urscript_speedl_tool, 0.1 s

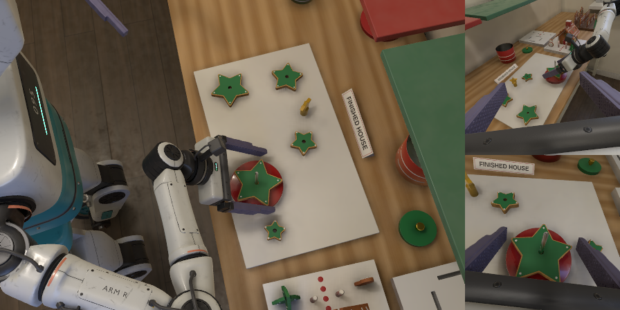R 26 1052 342, 73 67 7, 10 0 -99, 123. L -195 806 617, 66 40 -63, -68 -4 -73, 128. Base. Camera 1964, -4 93 36, 100 4 0

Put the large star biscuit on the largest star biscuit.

speedl(in_tool([-0.051, -0.057, -0.148, 0.26, 0.09, -0.24]), a=5) # right
rq_move(11) # right
speedl(in_tool([0.000, 0.000, 0.000, 0.00, 0.00, 0.00]), a=5) # left
rq_move(0) # left
set_base([0.000, 0.000, 0.00])
